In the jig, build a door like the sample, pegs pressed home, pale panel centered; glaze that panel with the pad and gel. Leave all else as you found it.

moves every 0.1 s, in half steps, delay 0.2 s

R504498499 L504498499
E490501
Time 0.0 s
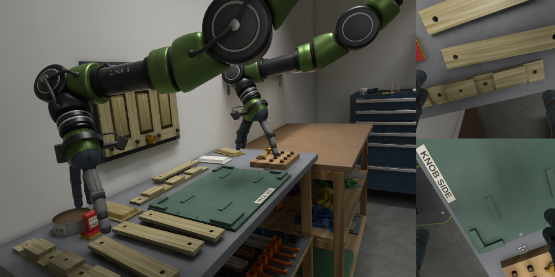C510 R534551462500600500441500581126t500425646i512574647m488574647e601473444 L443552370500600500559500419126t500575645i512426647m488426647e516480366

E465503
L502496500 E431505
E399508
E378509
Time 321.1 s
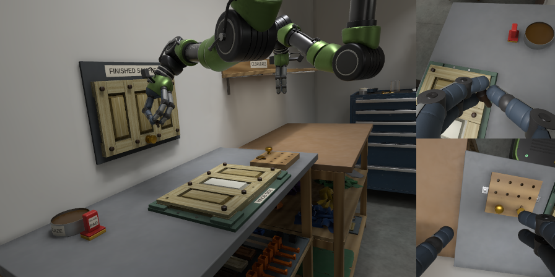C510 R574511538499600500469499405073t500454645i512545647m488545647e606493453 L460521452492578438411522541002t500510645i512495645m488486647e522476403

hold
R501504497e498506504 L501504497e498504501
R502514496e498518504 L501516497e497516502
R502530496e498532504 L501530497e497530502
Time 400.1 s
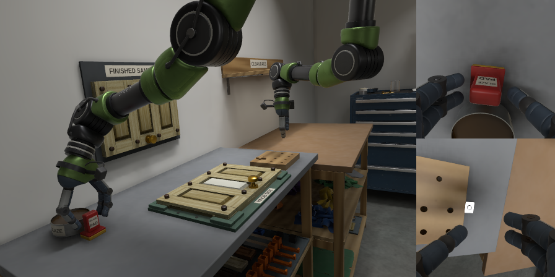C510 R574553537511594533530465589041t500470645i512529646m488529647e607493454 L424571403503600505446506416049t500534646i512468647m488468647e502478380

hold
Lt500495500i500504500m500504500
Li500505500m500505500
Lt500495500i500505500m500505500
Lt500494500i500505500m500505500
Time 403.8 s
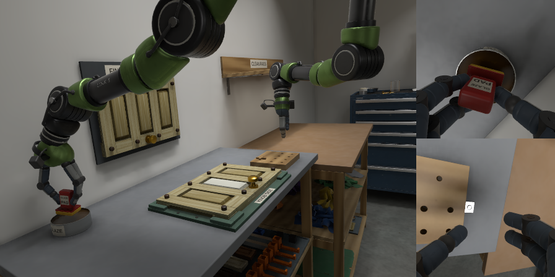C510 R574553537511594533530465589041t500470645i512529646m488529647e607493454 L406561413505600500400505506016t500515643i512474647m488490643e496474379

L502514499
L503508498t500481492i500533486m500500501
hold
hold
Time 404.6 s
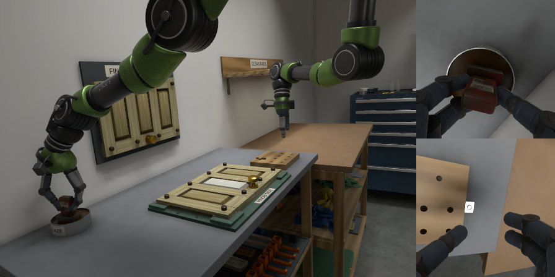C510 R574553537511594533530465589041t500470645i512529646m488529647e607493454 L405565414501600498400502506016t500516644i512475646m488491644e493471382

L571440532501472502500
L610458550500458500500
L634478562500450500500
L646494569499444498500
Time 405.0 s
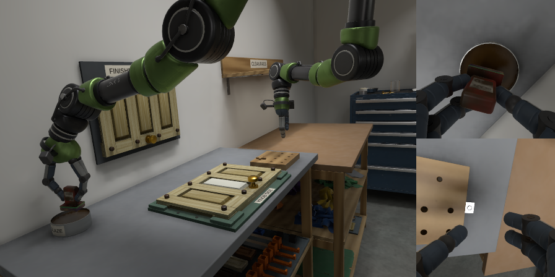C510 R574553537511594533530465589041t500470645i512529646m488529647e607493454 L410558416501600499400501499016t500516644i512475646m488490644e502478379

L648502573499442498500
L647504571499440498500
L647504571500442500500
L649504570500442500500
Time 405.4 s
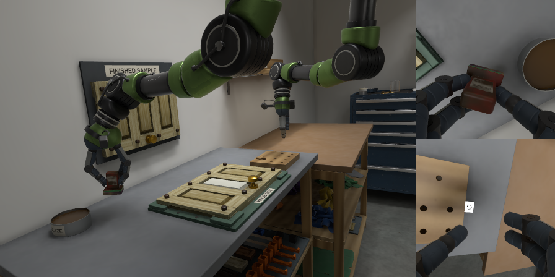C510 R574553537511594533530465589041t500470645i512529646m488529647e607493454 L434555428501600499405501468016t500516644i512475646m488490644e517485381

L649502570499442498500
L649502570501440497500
L649504570501442497500
L647506571501442497500
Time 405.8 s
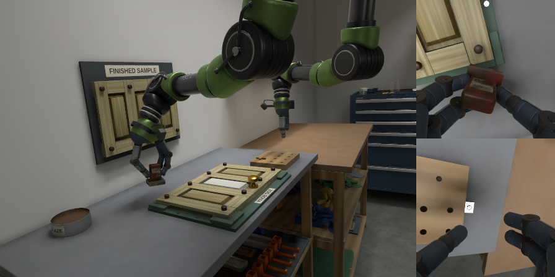C510 R574553537511594533530465589041t500470645i512529646m488529647e607493454 L463556442501600500425500434016t500516644i512475646m488490644e528486386

L640510568499446498500i500532485m500498501
L614518554499454498500
L582526537499468498500
L545522518501482497500
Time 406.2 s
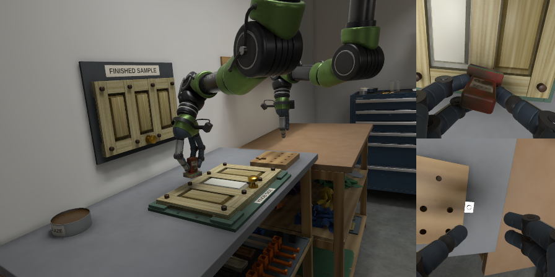C510 R574553537511594533530465589041t500470645i512529646m488529647e607493454 L485557453501600500448501414016t500516644i512475646m488490644e531485391

hold
hold
R501498497 L501500497501500497500
hold
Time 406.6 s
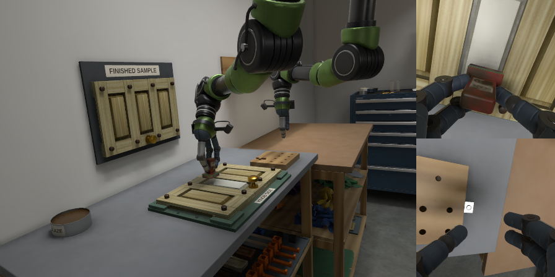C510 R574553537511594533530465589041t500470645i512529646m488529647e607493454 L496561458501600500461500408016t500516644i512475646m488490644e533483396

hold
L499512503508504495500
L498522504512508490500
L502528499512508490500
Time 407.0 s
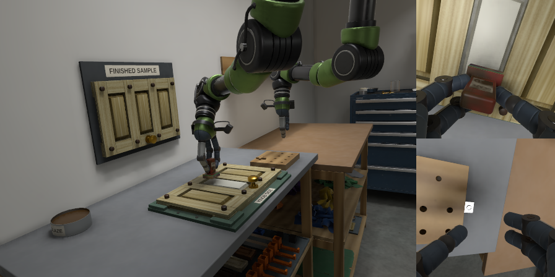C510 R574553537511594533530465589041t500470645i512529646m488529647e607493454 L496561458502600500461501408016t500516644i512475646m488490644e532483396

L512522492
L529514479
L547506466
L561506458
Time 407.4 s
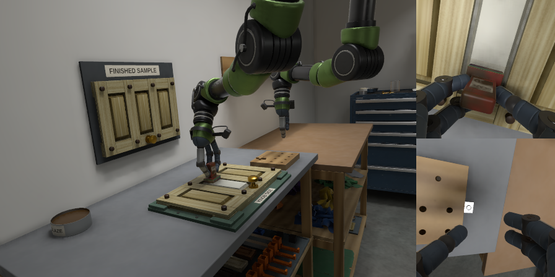C510 R574553537511594533530465589041t500470645i512529646m488529647e607493454 L496565458507600506458508410016t500516644i512475646m488490644e532484394

L564506455
L563506454
L558506457
L540506469
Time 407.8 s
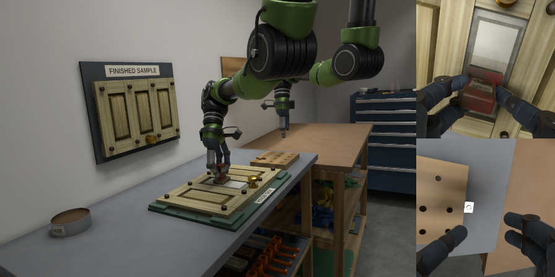C510 R574553537511594533530465589041t500470645i512529646m488529647e606493454 L505565453507600507458509410016t500516644i512474646m488490644e537488387

L515506486
L486506507
L462506522
L445506533
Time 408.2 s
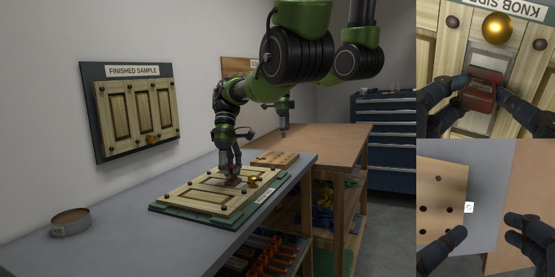C510 R574553537511594533530465589041t500470645i512529646m488529647e606493454 L511565448507600507458509410016t500515644i512474646m488490644e541490380

L438506536t500481491m500498501
L438506536
L443504533
L476504514
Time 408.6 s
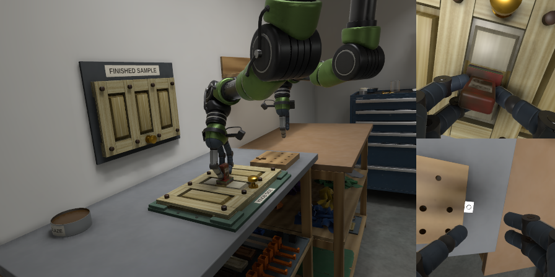C510 R574553537511594533530465589041t500470645i512529646m488529647e606493455 L503565454508600506458509410016t500515643i512474646m488489645e535486390

L511504488t500482493m500499501
L543506467
L558506457
L563506454
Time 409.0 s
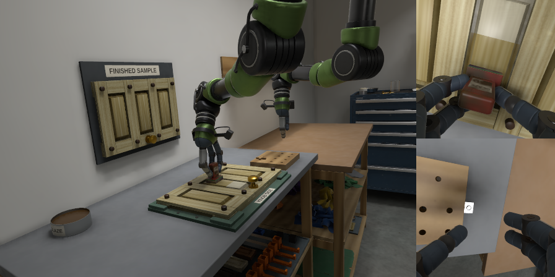C510 R574554537511594533530465589041t500470645i512529646m488529647e606493454 L499565457507600506458509410017t500515644i512474646m488489645e535486390

L563506454
L560506456
L553506460t500482492i500534485
L536506471
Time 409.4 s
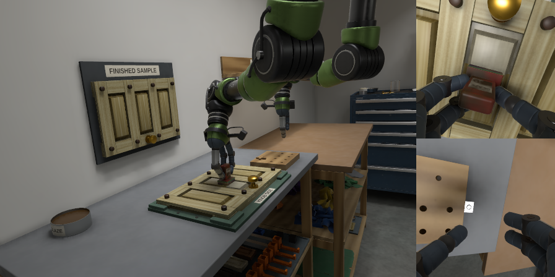C510 R574553537511594533530465589041t500470645i512529646m488529647e606493454 L509565450507600507458509410017t500515644i512474646m488489645e540490381

hold
hold
hold
hold
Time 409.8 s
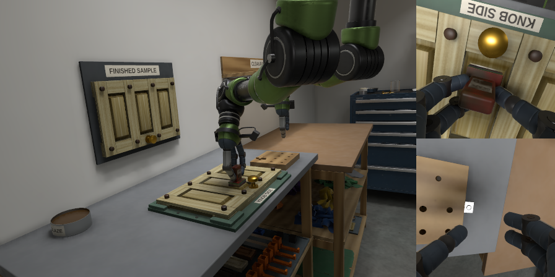C510 R574553537511594533530465589041t500470645i512529646m488529647e606493454 L514565446507600507458509410017t500515644i512474646m488489645e542491377

L503490493509500496500
L499474491516500492500
L477456477521500491500
L451448463516500492500
L418464441506500498500
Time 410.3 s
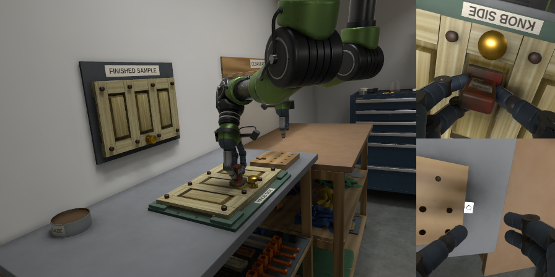C510 R574553537511594533530466589041t500470645i512529646m488529647e606493454 L514563446510599512458515410017t500515644i512474646m488489645e543492372

L395484428493500504500
L379502422484500508500
L373508423481500510500
L370510425484500508500
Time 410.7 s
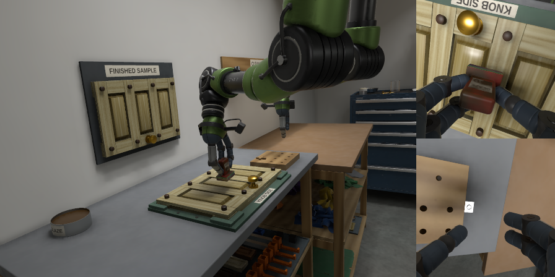C510 R574553537511594533530465589041t500470645i512529646m488529647e606493454 L500557436511598515458518411017t500515644i512474646m488489645e542492368

L367508429490498507500
L366510430
L363508434
L361510438
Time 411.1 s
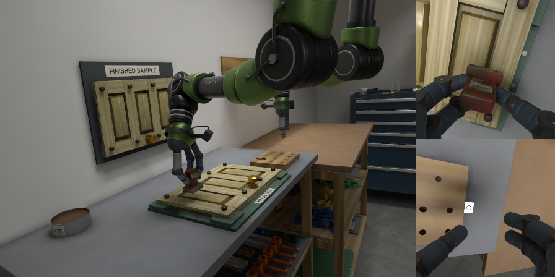C510 R574553537511594533530465589041t500470645i512529646m488529647e606493454 L477559423508599507458509410017t500515644i512474646m488489645e535491371

L359508442
L358508447
L359508449
L358510452499500503500
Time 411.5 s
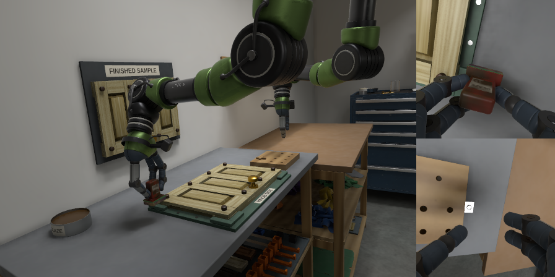C510 R574553537511594533530465589041t500470645i512529646m488529647e606493454 L456561414507599507459509409017t500515644i512474646m488489645e526489374

L365516455
L396532465
L432548477499500503500
L469550489
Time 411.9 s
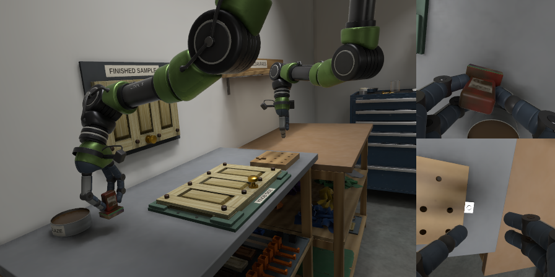C510 R574553537511594533530465589041t500470645i512529646m488529647e607493454 L431563406507600506459509409017t500515644i512474646m488489645e508481378

L491540497
L502522499
hold
hold
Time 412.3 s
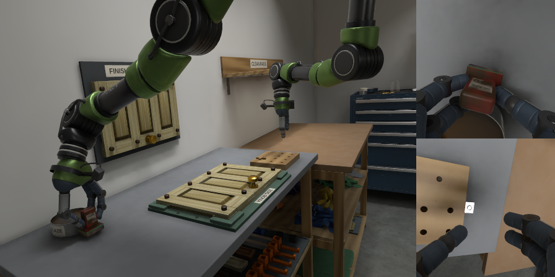C510 R574553537511594533530465589041t500470645i512529646m488529647e607493454 L422571403507600506459508409017t500515644i512474646m488489645e494472382

hold
hold
Lt500487495i500527490m500499500
Lt500496499i500510498m500499500
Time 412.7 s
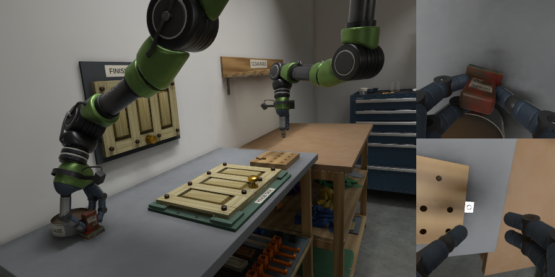C510 R574553537511594533530465589041t500470645i512529646m488529647e607493454 L422572403506600506458508409017t500515644i512474646m488489645e493471383

Lt500501500i500499500
Lt500502500i500498500m500497500
Lt500503500i500497500m500496501
Lt500504500i500497500m500495501
Lt500513501i500490500m500482501
Li500492500
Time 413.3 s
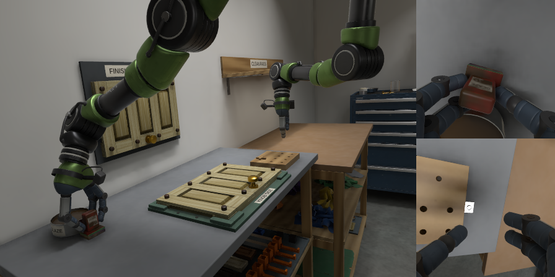C510 R574553537511594533530465589041t500470645i512529646m488529647e607493454 L422573403506600506458508409022t500518644i512471646m488487645e493471383

Li500497500
Lt500504500i500503500m500494500
L502494499i500505500
L502476499
